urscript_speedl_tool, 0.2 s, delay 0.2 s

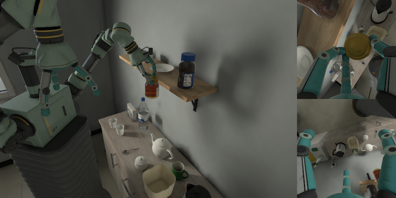R -234 234 421, 0 100 0, 25 0 97, 142, tips 0 -82 147, 71 41 147, -71 41 147. L 15 321 774, 56 83 1, -11 8 -99, 38, tips 0 62 150, 7 -7 147, -7 -6 147. Camera 1008, 0 51 86, 100 0 0

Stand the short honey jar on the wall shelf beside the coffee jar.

speedl(in_tool([0.002, -0.001, 0.000, 0.00, 0.00, 0.00]), a=5) # right
rq_move(0) # right
set_thumb([0.000, 0.000, 0.000]) # right
set_index([0.000, 0.000, 0.000]) # right
set_middle([0.000, 0.000, 0.000]) # right
speedl(in_tool([0.120, -0.150, -0.014, 0.05, 0.02, -0.05]), a=5) # left
rq_move(213) # left
set_thumb([0.000, 0.000, 0.000]) # left
set_index([0.000, 0.000, 0.000]) # left
set_middle([0.000, 0.000, 0.000]) # left
